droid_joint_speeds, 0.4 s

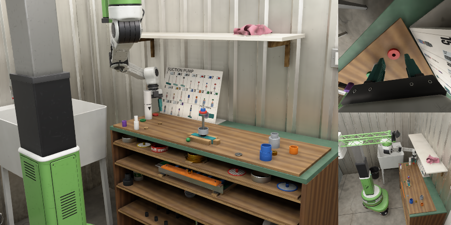R joints -64 64 95 43 -83 -77 136, 790 310 50, -8 -18 -98, 90 -43 0, 54. Torso joints 551. Base. Camera -723 -1224 607, 70 66 -26, 68 -73 -3

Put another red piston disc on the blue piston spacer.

[0.05, -0.07, -0.02, -0.14, 0.02, 0.06, 0.08, 0.43, 0.000, 0.000, 0.000, 0.000]
